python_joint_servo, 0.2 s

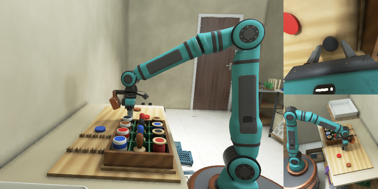R joints 20 1 116 0 63 -13, 595 -197 37, 0 0 -100, 12 99 0, 66. Camera 619 707 366, -9 -97 -21, -100 9 3
arm.servo_j([0.353, 0.023, 2.023, 0.001, 1.098, -0.232])
arm.gripper.move(0.066)

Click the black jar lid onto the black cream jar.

arm.servo_j([0.354, 0.030, 2.035, 0.002, 1.078, -0.234])
